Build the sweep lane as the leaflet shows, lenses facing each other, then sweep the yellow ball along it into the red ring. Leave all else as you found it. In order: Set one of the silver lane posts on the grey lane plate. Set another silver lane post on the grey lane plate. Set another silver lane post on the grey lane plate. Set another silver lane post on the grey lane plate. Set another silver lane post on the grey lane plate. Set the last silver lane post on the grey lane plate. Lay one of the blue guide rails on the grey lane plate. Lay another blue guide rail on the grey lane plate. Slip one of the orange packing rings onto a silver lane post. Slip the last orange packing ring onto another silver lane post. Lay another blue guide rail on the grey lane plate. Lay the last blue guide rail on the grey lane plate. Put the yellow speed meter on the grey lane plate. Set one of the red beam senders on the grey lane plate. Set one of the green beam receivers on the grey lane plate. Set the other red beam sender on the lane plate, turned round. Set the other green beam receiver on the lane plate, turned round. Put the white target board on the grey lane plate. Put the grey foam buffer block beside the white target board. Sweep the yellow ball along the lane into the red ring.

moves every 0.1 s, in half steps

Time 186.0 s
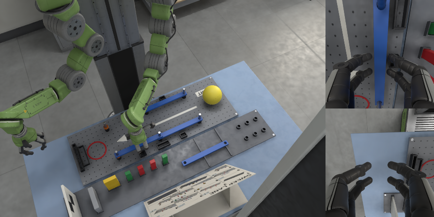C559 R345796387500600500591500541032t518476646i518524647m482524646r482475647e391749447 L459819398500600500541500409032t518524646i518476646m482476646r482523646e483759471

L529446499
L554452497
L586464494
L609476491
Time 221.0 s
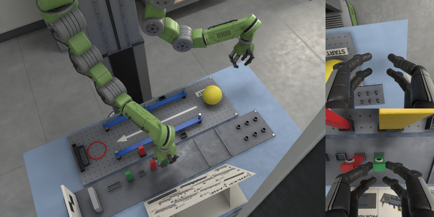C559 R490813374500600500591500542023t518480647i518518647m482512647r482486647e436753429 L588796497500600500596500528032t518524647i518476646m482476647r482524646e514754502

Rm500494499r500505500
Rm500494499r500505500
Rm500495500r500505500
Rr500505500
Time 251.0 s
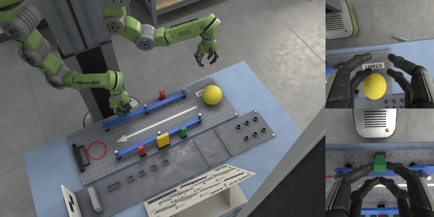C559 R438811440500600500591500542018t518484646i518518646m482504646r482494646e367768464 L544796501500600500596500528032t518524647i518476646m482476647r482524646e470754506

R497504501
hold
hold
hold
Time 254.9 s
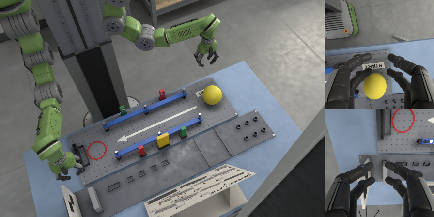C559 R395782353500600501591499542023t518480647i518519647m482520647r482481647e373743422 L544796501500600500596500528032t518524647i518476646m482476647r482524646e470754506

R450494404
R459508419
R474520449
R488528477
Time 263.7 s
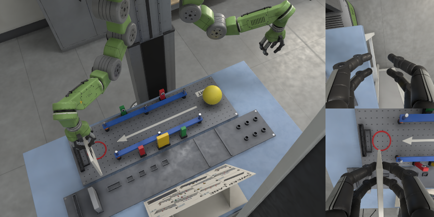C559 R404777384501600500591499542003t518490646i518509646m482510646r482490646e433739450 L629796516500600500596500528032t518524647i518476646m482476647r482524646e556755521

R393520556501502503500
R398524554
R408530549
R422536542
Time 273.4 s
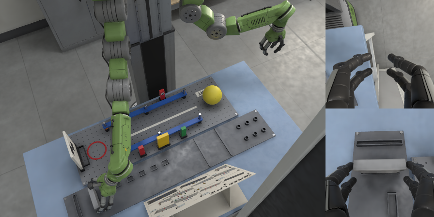C559 R415820336448582476458500591102t518442647i518560647m482559647r482441647e446745425 L629796516500600500596500528032t518524647i518476646m482476647r482524646e555755521

Ri500490500m500489500r500512500
Rt500501500i500501500m500489500r500512500
Rt500493500i500502500m500488500r500512500
Rm500488500r500512500
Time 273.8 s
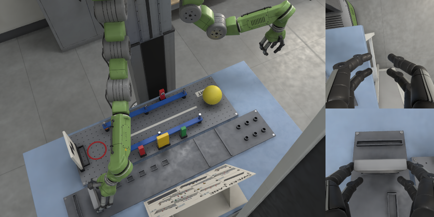C559 R415820336448582476458500591100t518443647i518559647m482547647r482454647e446745425 L629796516500600500596500528032t518524647i518476646m482476647r482524646e555755521

Rm500488500r500512500
Rm500488500r500512500
Rm500488500r500511500
Rt500516500i500486501m500489498r500511498
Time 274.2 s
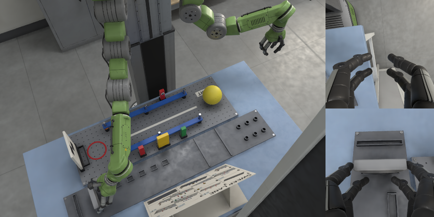C559 R415820336448582476458500591105t518439647i518559647m482531647r482470647e446745425 L629796516500600500596500528032t518524647i518476646m482476647r482524646e555755521

Rt500509500i500499500m500498500r500502500
Rt500508499i500495499m500499500r500501500
Rt500511500i500486501m500490498r500510498
Rt500520500i500470500m500476493r500523493
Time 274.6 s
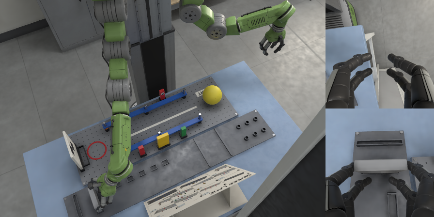C559 R415820336448582476458500591095t518446646i518558646m482523645r482477645e446745425 L629796516500600500596500528032t518524647i518476646m482476647r482524646e555755521

Rt500528498i500458497m500468487r500531487
Rm500477490r500522490
Rt500531496i500456494m500486494r500514494
Ri500457495m500489496r500511496
R498498504
hold
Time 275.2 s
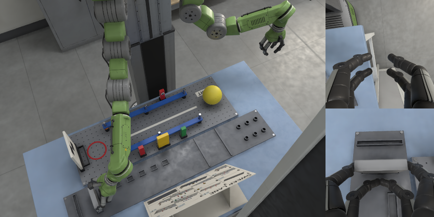C559 R415820336448582476458500591093t518448646i518557646m482505640r482494640e446745425 L629796516500600500596500528032t518524647i518476646m482476647r482524646e555755521

R498496504
R499484502
R499470502
R498464504
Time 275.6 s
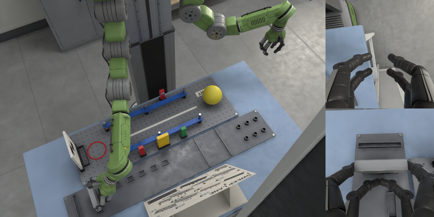C559 R415816336448582476458500591093t518448646i518557646m482505640r482494640e446745426 L629796516500600500596500528032t518524647i518476646m482476647r482524646e555755521

R498468504
R499480502
hold
hold
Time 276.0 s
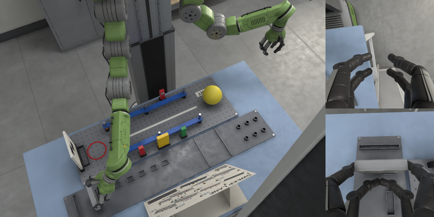C559 R415813337448582476458500591093t518448646i518557646m482505640r482494640e446745427 L629796516500600500596500528032t518524647i518476646m482476647r482524646e555755521

hold
hold
B496502500
B486507500
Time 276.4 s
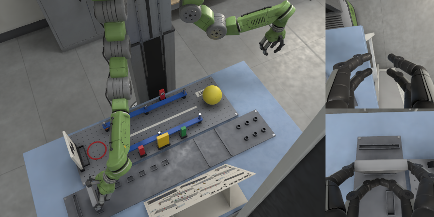C559 R415813337448582477458499591093t518448646i518557646m482505640r482494640e446745428 L629796516500600500596500528032t518524647i518476646m482476647r482524646e555755521

B472514500
B460520500
B453523500
B452523500
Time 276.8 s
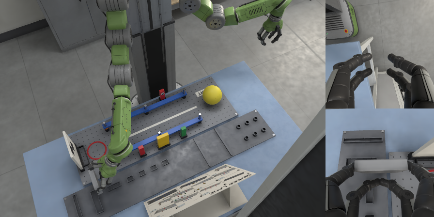C559 R415812357448582476458500591093t518448646i518557646m482505640r482494640e446746445 L630796537500600500596500528032t518524647i518476646m482476647r482524646e556755538

B456521500
B467516500
B482509500
hold
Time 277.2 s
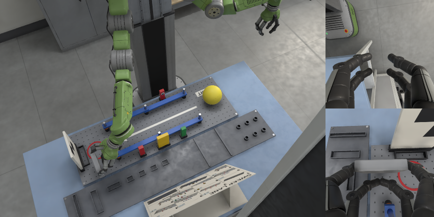C559 R416811372448582475458501591093t518448646i518557646m482505640r482494640e447745460 L630796551500600499596500528032t518524647i518476646m482476647r482524646e557755554

hold
hold
hold
hold
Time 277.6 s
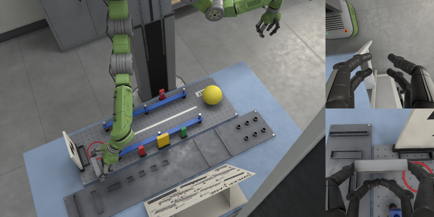C559 R416814369448582477458499591093t518448646i518557646m482505640r482494640e447745460 L630796548500600501596500528032t518524647i518476646m482476647r482524646e557755554

hold
R500494504
hold
hold
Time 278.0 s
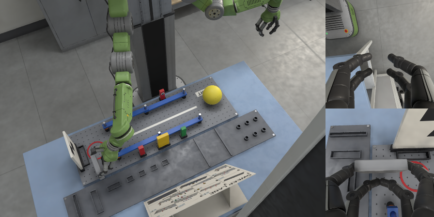C559 R416813370448582476458500591093t518448646i518557646m482505640r482494640e447745460 L630796550500600500596500528032t518524647i518476646m482476647r482524646e557755554

hold
R480496520
R460490541
R437486564
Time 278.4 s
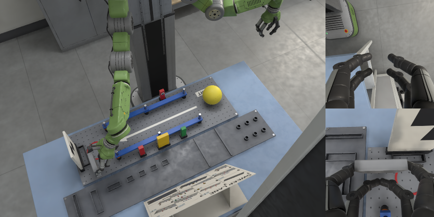C559 R412812373448582476458500591093t518448646i518557646m482505640r482494640e445747465 L630796549500600500596500528032t518524647i518476646m482476647r482524646e556755554

R422484577
R420490578
R429498567
R456514542
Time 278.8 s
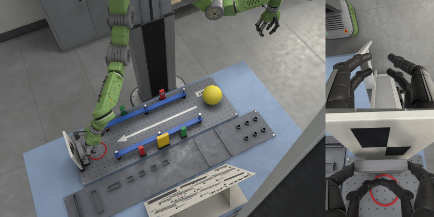C559 R396810389448582476458501591093t518448646i518557646m482505640r482494640e440753480 L630796550500600500596500528032t518524647i518476646m482476647r482524646e557755554

R480528520
R492520508
hold
hold
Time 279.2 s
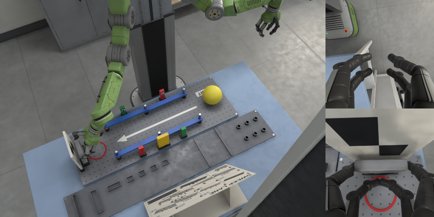C559 R393814391448582476458500591093t518448646i518557646m482505640r482494640e440755482 L630796549500600500596500528032t518524647i518476646m482476647r482524646e557755554

hold
hold
R500500500
R501502498500502500500
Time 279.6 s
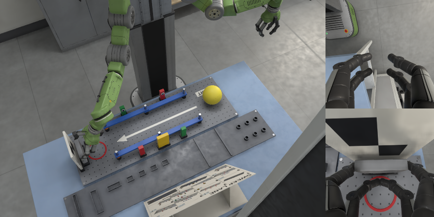C559 R393814391448582476458500591093t518448646i518557646m482505640r482494640e440755482 L630796549500600500596500528032t518524647i518476646m482476647r482524646e557755554

R502504496
R501504498
R499504502
R498504504
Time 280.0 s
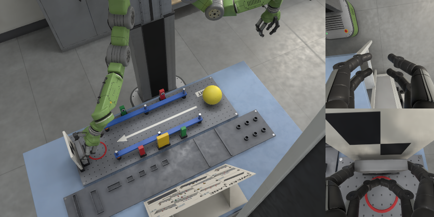C559 R393815390448582477459500591093t518448646i518557646m482505640r482494640e440755481 L630796549500600500596500528032t518524647i518476646m482476647r482524646e557755554

R499506502
R499508502
R499510502
R499510502
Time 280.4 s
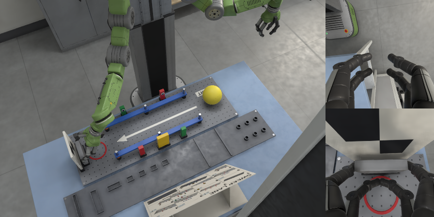C559 R393817391448582477459500591093t518448646i518557646m482505640r482494640e439755481 L630796549500600500596500528032t518524647i518476646m482476647r482524646e557755554

R499510502
R499506502
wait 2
Rt500520499i500472499m500492496r500508496
Rt500505500i500493501m500498499r500502499
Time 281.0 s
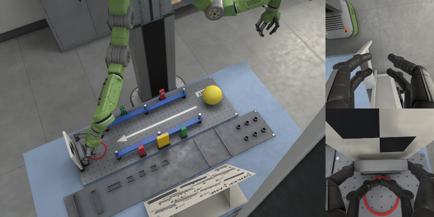C559 R393819391448582477459500591096t518448646i518559646m482506641r482494640e439755480 L630796549500600500596500528032t518524647i518476646m482476647r482524646e557755554

Rt500499500i500501500m500501500r500499500
Rt500498500i500501500m500501500r500499500
Rt500498500i500501500m500502500r500498500
Rt500498500i500501500m500502500r500498500
Rt500495500i500506500m500512502r500488502
Rt500491500i500511500m500526505r500474505
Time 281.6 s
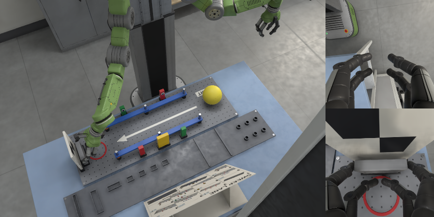C559 R393819391448582477459500591102t518444646i518562646m482511641r482489641e439755480 L630796549500600500596500528032t518524647i518476646m482476647r482524646e557755554

Rt500490500i500512500m500537505r500463505
Rt500488501m500541504r500458504
Rt500493501m500532501r500468501
Rt500496500m500520499r500481499
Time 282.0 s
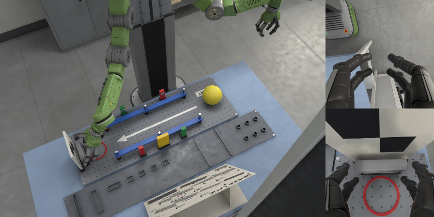C559 R393819391448582477459500591126t518429647i518574646m482558647r482441647e439755480 L630796549500600500596500528032t518524647i518476646m482476647r482524646e557755554

Rt500501500m500509499r500492499
Rt500502500
Rt500505500
Rt500505500i500499501r500499500
Ri500498501
Ri500496501
Ri500496500
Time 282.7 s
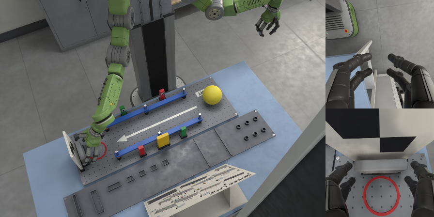C559 R393819391448582477459500591119t518436647i518571647m482564647r482436647e439755480 L630796549500600500596500528032t518524647i518476646m482476647r482524646e557755554

R499492502t500502500m500496500r500504500
R499470502t500507500i500494500m500491500r500510500
R507452505t500510500i500489500m500488500r500512500
R524448510501500498500t500509500i500489500m500488500r500512500
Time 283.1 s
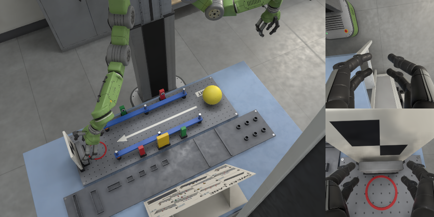C559 R394812391448582476459500591101t518444647i518561647m482554647r482446647e440754481 L630796549500600500596500528032t518524647i518476646m482476647r482524646e557755554

R547458523t500506500i500490499m500488500r500512500
R578466536502500496500t500504500i500490500m500488500r500512500
R602474547503500493500t500505500i500489500m500488500r500512500
R611480551506500492500t500507500i500488500m500488500r500512500
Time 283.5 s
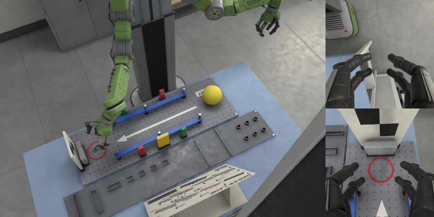C559 R412805399451584477458500591082t518451647i518549647m482540647r482460647e444755489 L630796549500600500596500528032t518524647i518476646m482476647r482524646e556755554

R613488552506502492500t500508500i500489500m500495500r500505500
R615492552504502491500t500509500i500488500m500495500r500505500
R613492552505500489500t500508500i500490500
R613492552507500488500t500510500i500495500
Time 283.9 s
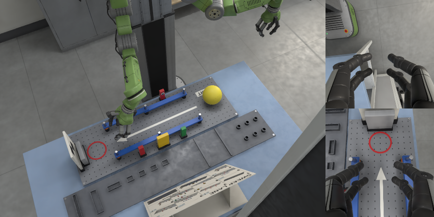C559 R437803410457588480458500591058t518461647i518536647m482534647r482466647e449754498 L630796549500600500596500528032t518524647i518476646m482476647r482524646e557755554

R613492552508500486500t500505500i500496500
R615492552508502486500t500501500i500498500m500498500r500502500
R615490552506502485500t500501500m500500499r500499500
R614490554506500485500t500502500m500500499r500499500
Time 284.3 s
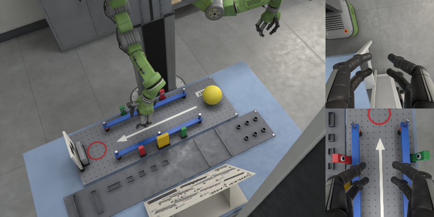C559 R459801420464592483459500591053t518465647i518534647m482532647r482467647e451753501 L630796549500600500596500528032t518524647i518476646m482476647r482524646e557755554

R613490552508500486500m500501500r500499500
R613492552509500484500
R613492552507500484500
R613492552507500484500
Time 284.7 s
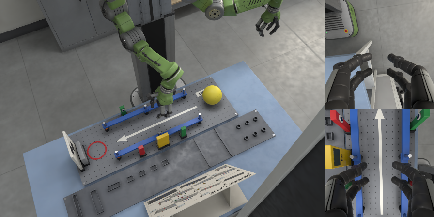C559 R486799433474596488459500591051t518467647i518534647m482534646r482467647e455751501 L630796549500600500596500528032t518524647i518476646m482476647r482524646e557755554

R613490552509502484500
R612490553508502486500
R615490552506500485500
R615492552506500485500
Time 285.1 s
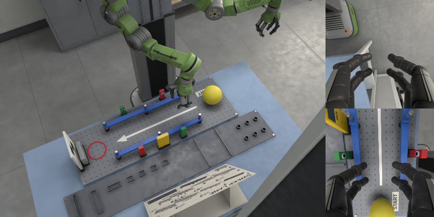C559 R508798443482598492459500591051t518467647i518534647m482534647r482467647e463750499 L630796549500600500596500528032t518524647i518476646m482476647r482524646e557755554

R615490552506500485500
R612490553506500485500
R612490553506500487500
R613490552506500487500
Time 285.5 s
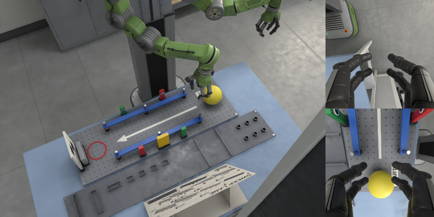C559 R532796454490599496459499591051t518467647i518534647m482533647r482467647e474749497 L630796549500600500596500528032t518524647i518476646m482476647r482524646e556755554

R615490552506500487500
R613494552505500489500
R611498551502500490500
R602508547502500490500
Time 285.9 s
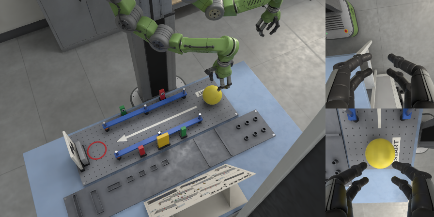C559 R557795465496600499459499591051t518467647i518534647m482533647r482467647e489746496 L630796549500600500596500528032t518524647i518476646m482476647r482524646e556755554

R583518541
R550528524
R521530511
R503520503502502496500
